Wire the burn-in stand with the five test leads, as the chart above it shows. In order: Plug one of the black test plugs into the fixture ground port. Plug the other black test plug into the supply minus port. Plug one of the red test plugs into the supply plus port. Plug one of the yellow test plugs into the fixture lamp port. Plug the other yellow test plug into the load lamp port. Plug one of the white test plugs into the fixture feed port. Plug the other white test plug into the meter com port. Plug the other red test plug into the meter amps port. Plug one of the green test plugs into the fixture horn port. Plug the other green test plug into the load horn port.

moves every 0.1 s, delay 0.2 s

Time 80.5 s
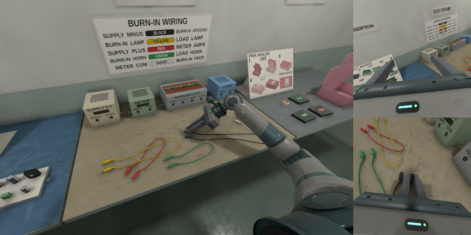C540 R517636380431572503505500600012e618619320 L347557274504507600599511496128e370631192 E478540

hold
R500489499e497499504
R500479500e497495507
R500465501500501500500e497490512
R501459503500503500500
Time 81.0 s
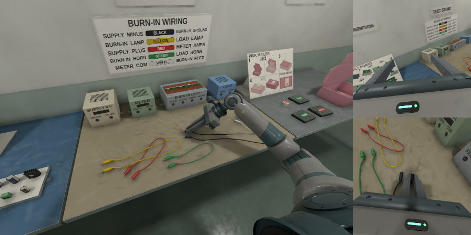C540 R517635380431572503505500600012e617619320 L347557274504507600599511496128e370631192 E478540

R501459508500509500500
R501465514500515501500
R501476519500520501500
R501486522501523501500
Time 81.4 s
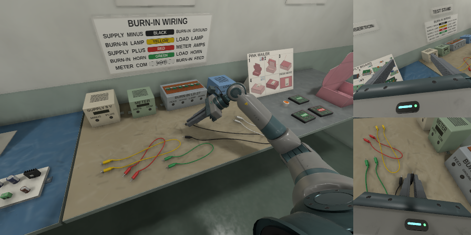C540 R517623382431572507511500599012e617615324 L347557274504507600599511496128e370631192 E478540

R501494524501524500500
R501497524501524500500
R502498524500524500500
R503498523500525500500
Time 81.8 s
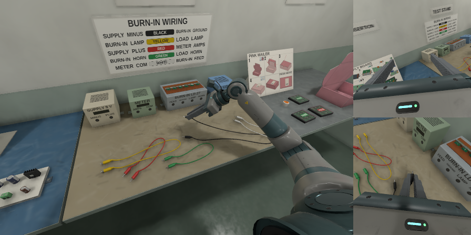C540 R517619389435572524535500594012e617614325 L347557274504507600599511496128e370631192 E478540

R503498523500525500500
R504498522501525500500
R504498523501525500500
R504498522501525500500e476511509
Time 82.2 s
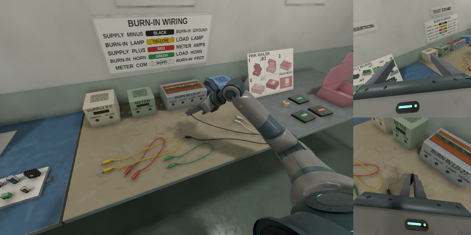C540 R518618397444572541559500581012e614615327 L347557274504507600599511496128e370631192 E478540

R504499522500524500500
R503499522500524500500
R503501524500523500500
R502504525500522500500
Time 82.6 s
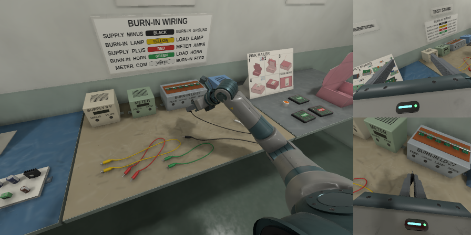C540 R519618404457572555579500561012e607618329 L347557274504507600599511496128e370631192 E478540

R499510529501519500500
R497516531501516500500
R494519531
R493519527
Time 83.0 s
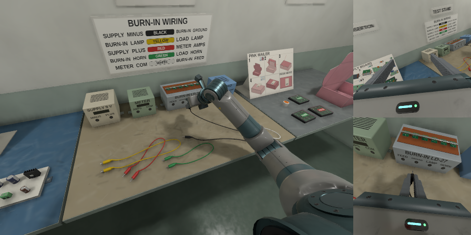C540 R519620413471572563591500541012e598620333 L347557274504507600599511496128e370631192 E478540

R494513521
R495508516
hold
R499500505
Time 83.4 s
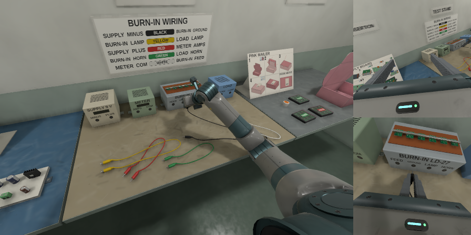C540 R517626422476572565594500535012e592622335 L347557274504507600599511496128e370631192 E478540

hold
hold
hold
hold
hold
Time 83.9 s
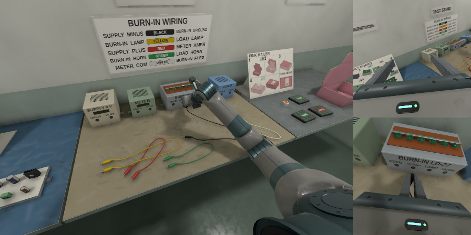C540 R516627424475572565594500535012e590622335 L347557274504507600599511496128e370631192 E478540

R499499503499501500500
R498499508
R497499511
R497500511
R496500512
R496499512
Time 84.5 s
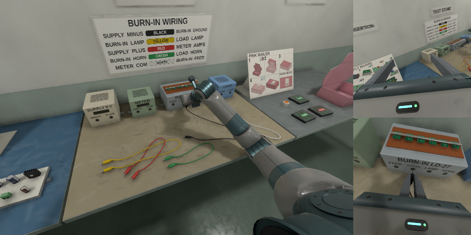C540 R516627426476572565594500535012e589621337 L347557274504507600599511496128e370631192 E478540

R496499513
R496500513
R497500511
hold
